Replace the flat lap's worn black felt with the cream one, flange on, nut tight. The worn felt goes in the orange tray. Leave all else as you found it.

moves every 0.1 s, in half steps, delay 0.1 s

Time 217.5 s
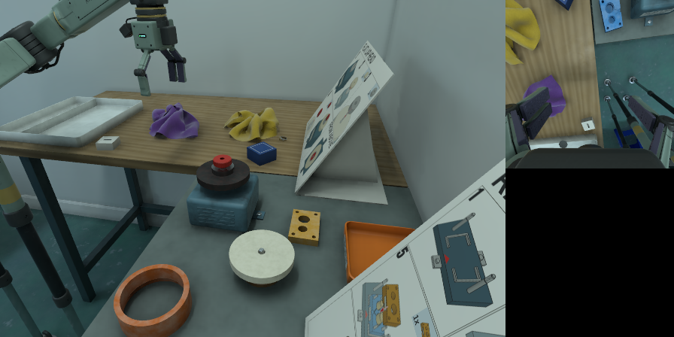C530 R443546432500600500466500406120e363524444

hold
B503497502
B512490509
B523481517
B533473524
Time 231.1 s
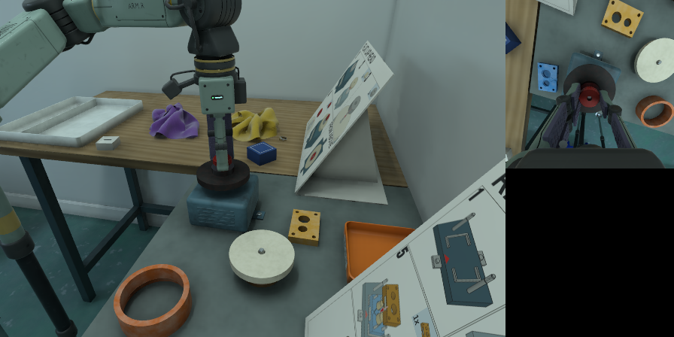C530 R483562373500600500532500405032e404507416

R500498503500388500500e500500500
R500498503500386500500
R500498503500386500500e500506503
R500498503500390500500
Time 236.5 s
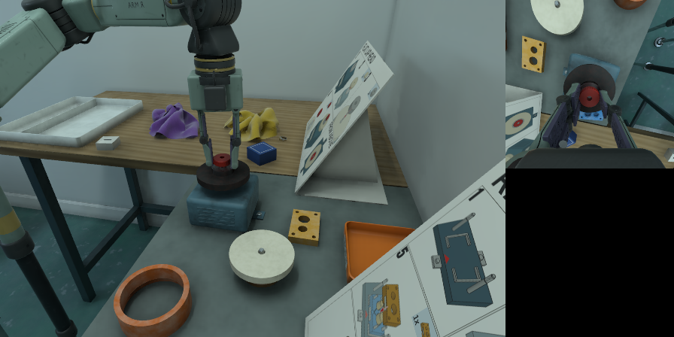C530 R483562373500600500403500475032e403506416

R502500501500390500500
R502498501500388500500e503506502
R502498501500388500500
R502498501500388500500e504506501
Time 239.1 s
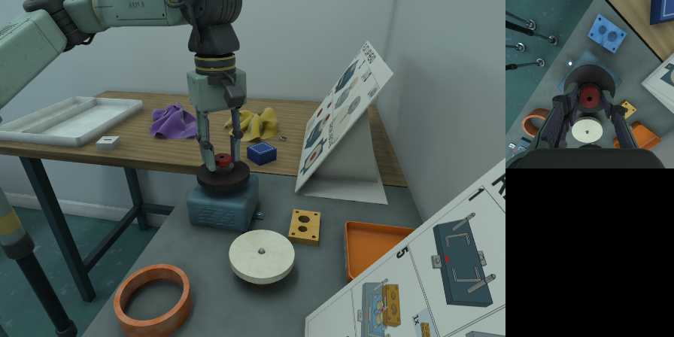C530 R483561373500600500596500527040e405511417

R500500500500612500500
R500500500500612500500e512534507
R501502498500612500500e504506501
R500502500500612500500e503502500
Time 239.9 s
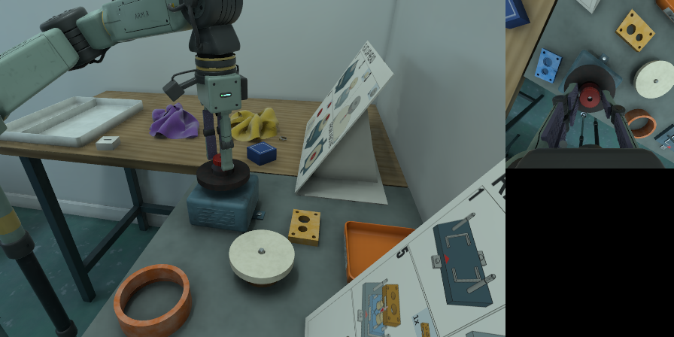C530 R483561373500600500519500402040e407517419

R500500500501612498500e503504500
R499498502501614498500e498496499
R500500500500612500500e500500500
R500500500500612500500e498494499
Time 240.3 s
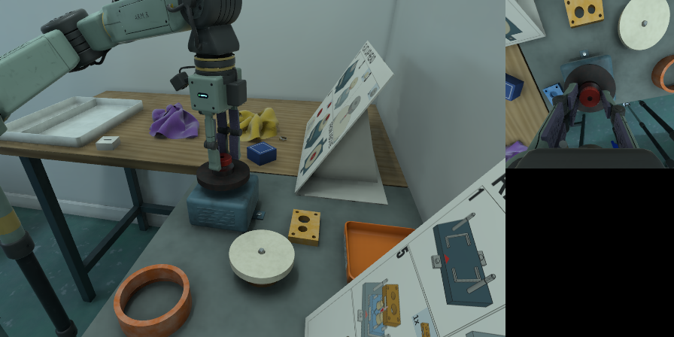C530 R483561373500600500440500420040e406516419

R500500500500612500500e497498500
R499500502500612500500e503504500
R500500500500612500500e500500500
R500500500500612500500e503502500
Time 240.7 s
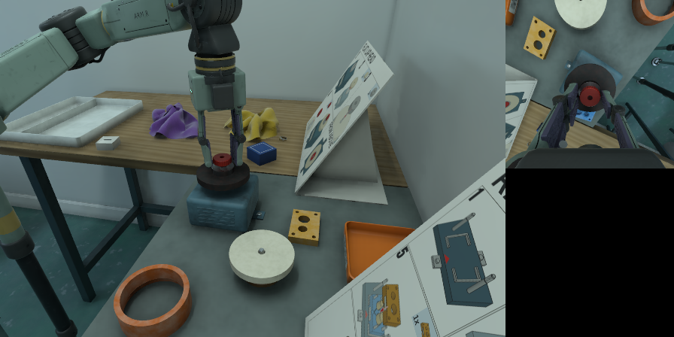C530 R483561373500600500401500490040e406516419

R500500500500612500500e498492499
R500500500500610500500e500500500
R500500500501612498500e498496499
R500500500500612500500e500500500
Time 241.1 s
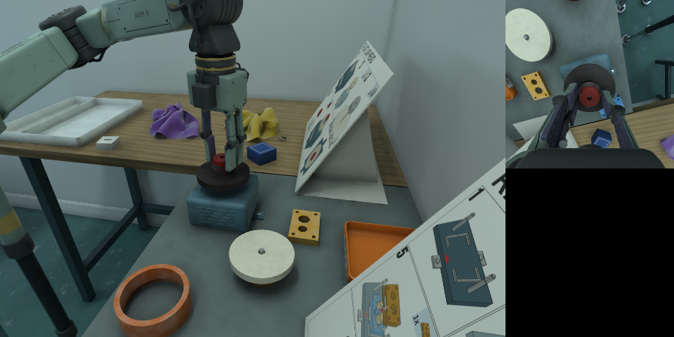C530 R483561373500600500425500566040e406516418

R500500500500610500500e506512502
R500500500500612500500
R500500500500606500483e511534506
R500500500500564500500
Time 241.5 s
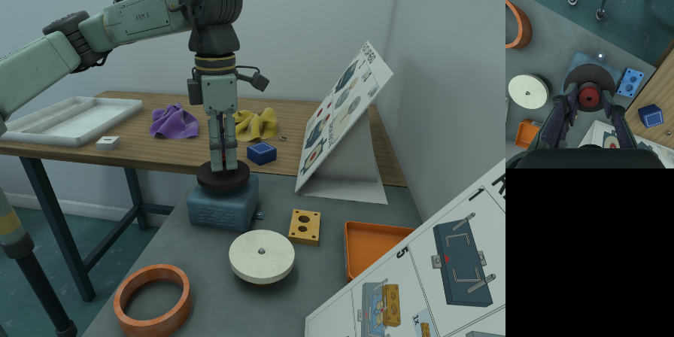C530 R483561373500600500498500600040e408521419

R500500500500512500500
R500500500500456500500e486454492
R500500500500412500500e477430487
R500500500500390500500e481438485
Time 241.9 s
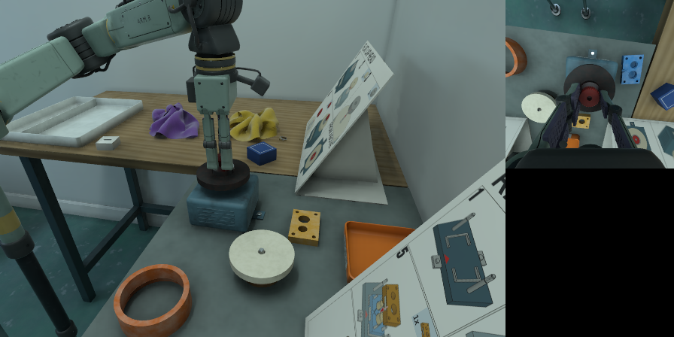C530 R483561373500600500494500600032e406514418

R500500500500386500500e492468491
R500500500500386500500
R500500500500388500500e493466490
R502500501502390501500e494470491
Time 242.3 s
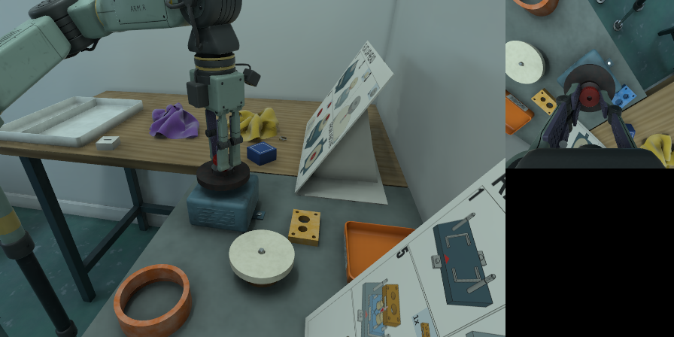C530 R483561373500600500422500563032e404507416

R502500501500388500500e500500500
R502500501500390500500
R502500501500388500500e503508502
R502500501500388500500
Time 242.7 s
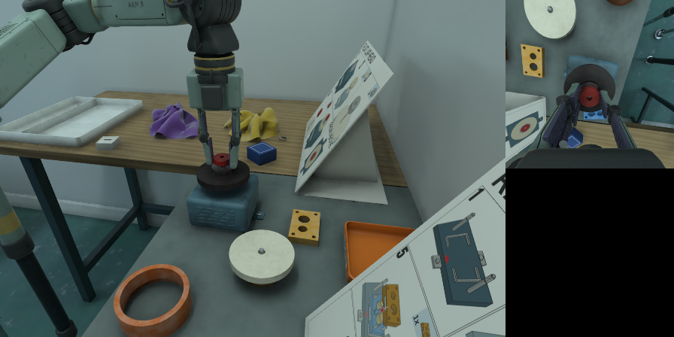C530 R483561373500600500401500485032e403507416

R502500501500390500500e501498498
R502500501500390500500e501496498
R502500501500388500500e502504501
R500500503500388500500e500500500
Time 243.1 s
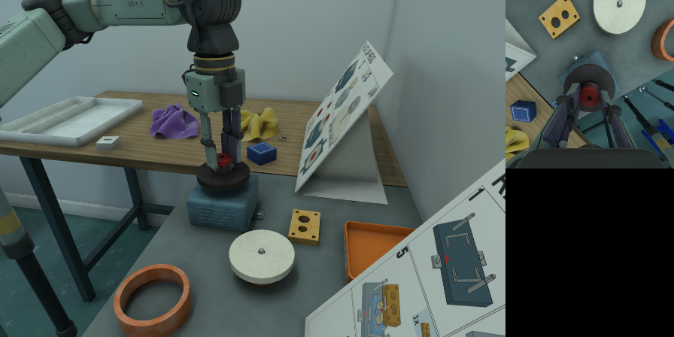C530 R483561373500600500444500417032e403506416

R500500503500390500500e502504501
R500500503500390500500e500500500
R500500503500388500500e503502500
R500500503500388500500e500500500
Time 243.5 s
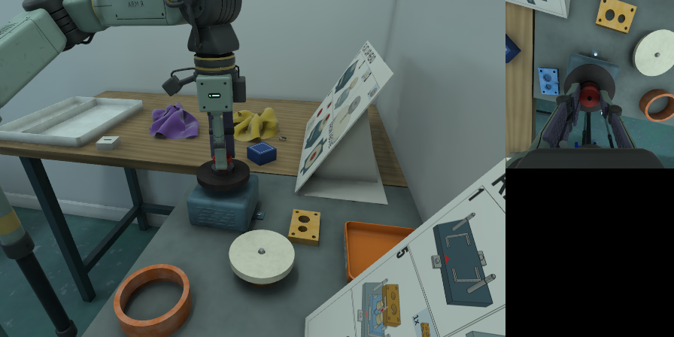C530 R483561373500600500522500402032e404506416

R500500503500388500500e499504502
R500500503500388500500e497500500
R500500503500388500500e499504502
R500500503500390500500e499502502
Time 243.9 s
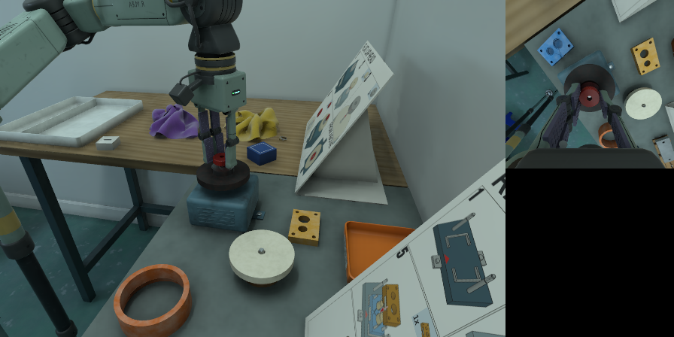C530 R483561373500600500586500450032e404506416

R499500502500386500500
R499500502500386500500e497498500
R499500502500394500510
R499500502500434500508
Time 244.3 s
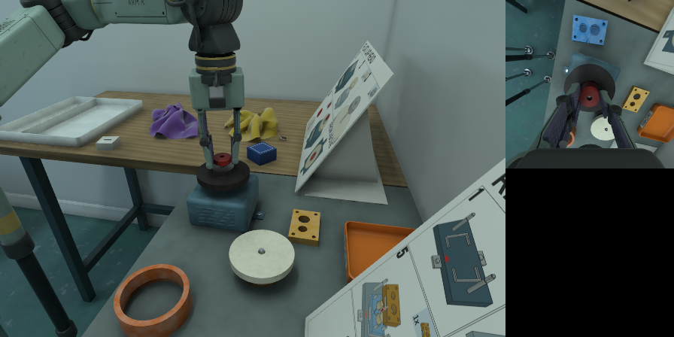C530 R483561373500600500596500529032e403505416

R499500502501474498500
R500500500
hold
hold
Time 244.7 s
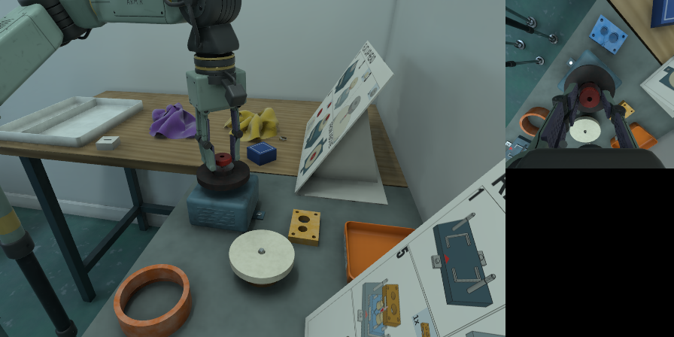C530 R483561373500600500588500548040e403504415

R500500500500548500500
R500500500500592500500
R500500500499610502500e513542513
R500502500500612500500
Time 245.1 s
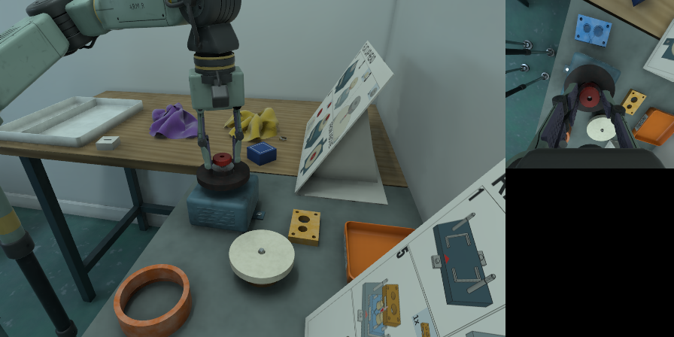C530 R483561373500600500600500495040e404511417

R500500500500610500500
R500502500502614501500e511528506
R501500498502612501500e500496500
R500500500500610500500e500500500
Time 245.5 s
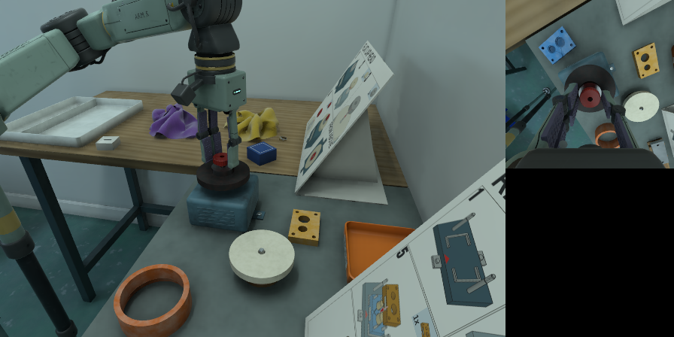C530 R483561373500600500564500423040e406516418

R500500500500610500500e498496499
R500502500500612500500e500502500
R500500500500612500500e501496498
R500500500500610500500e500498500
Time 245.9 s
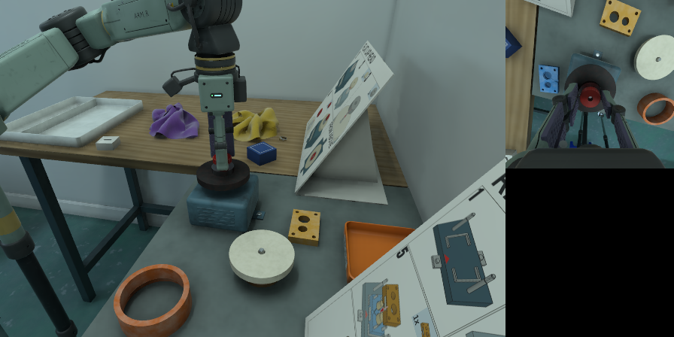C530 R483561373500600500487500401040e406516419

R500500500500612500500e499502502
R500500500500612500500e497498500
R500500500500610500500e502506501
R500500500500612500500e498494499
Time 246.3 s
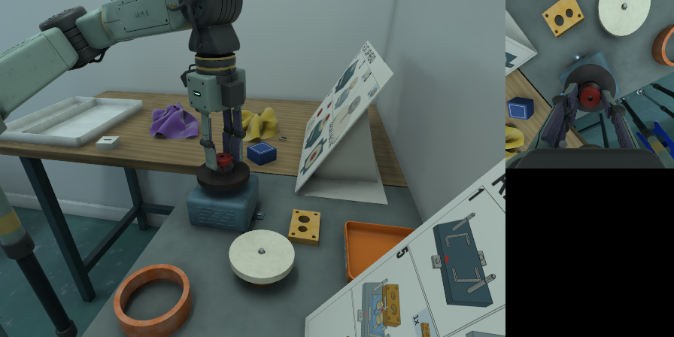C530 R483561373500600500418500442040e406516419

R500500500500612500500e500500500
R499500502501612498500e498496499
R500500500500612500500e500500500
R500500500500612500500e507510500
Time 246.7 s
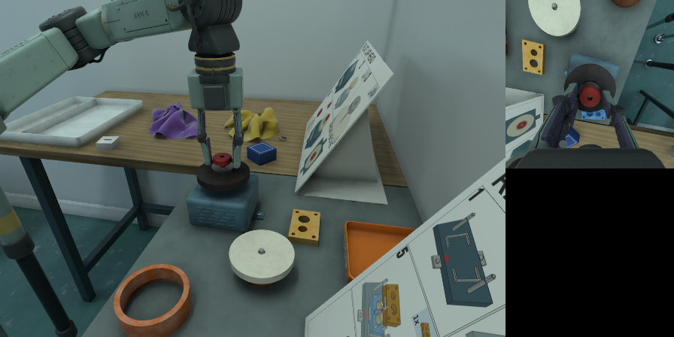C530 R483561373500600500402500520040e406516418

R500500500500612500500e500500500
R500500500500612500500e499502502
R500500500500610500500e500498500
R500502500500612500500e497498500
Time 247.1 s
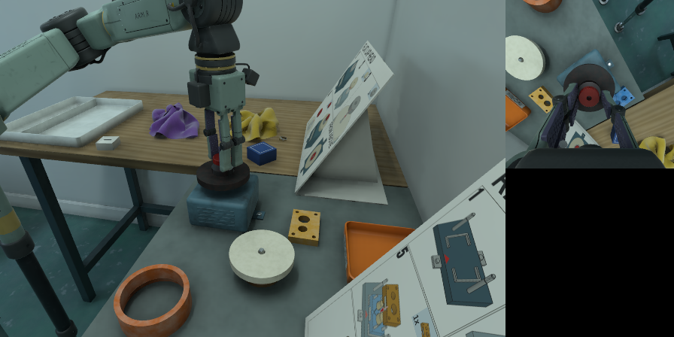C530 R483561373500600500450500586040e407517419

R500500500501610498500e503514502
R500500500500604500483e509528504
R500500500500564500500
R500500500500512500500
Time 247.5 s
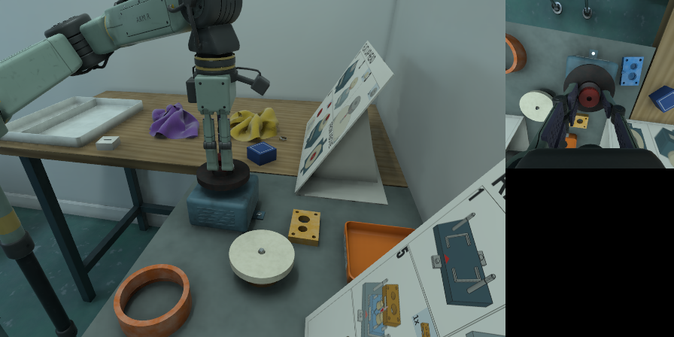C530 R483561373500600500515500599036e408520419

R500500500500454500500e494484498
R500500500500412500500
R500500500500392500500e488462493
R500500500500388500500e487456490
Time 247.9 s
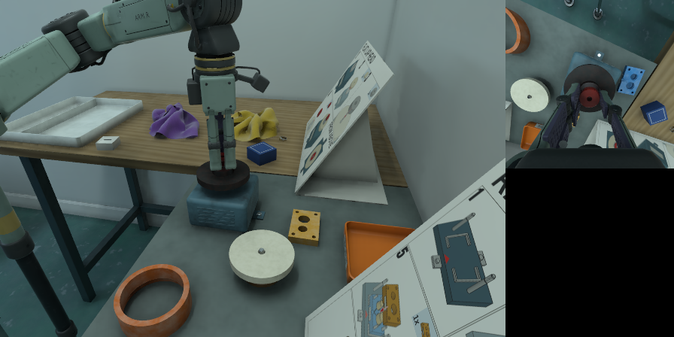C530 R483561373500600500463500593032e406515418

R502500501500388500500e488456489
R502500501500390500500
R502500501500388500500
R502500501500388500500e496484495
